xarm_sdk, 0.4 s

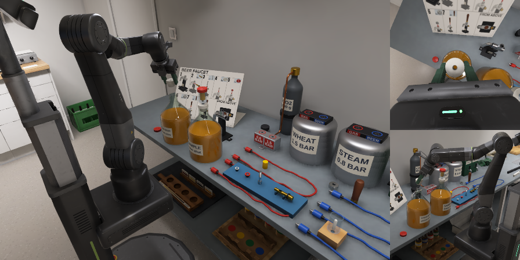R 417 210 317, 38 24 -89, 54 -84 0, 43. Base. Camera -176 -815 714, 49 72 -49, 80 -60 -7
arm.set_servo_cartesian([417.1, 210.2, 317.2, 180.0, -27.0, 32.6])
arm.set_gripper_position(330)
base.move(0.0, 0.0, 0.0)

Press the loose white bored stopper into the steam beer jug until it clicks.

arm.set_servo_cartesian([418.2, 209.8, 296.7, 179.9, -27.0, 32.6])
arm.set_gripper_position(254)
base.move(-0.2, 0.2, 0.0)
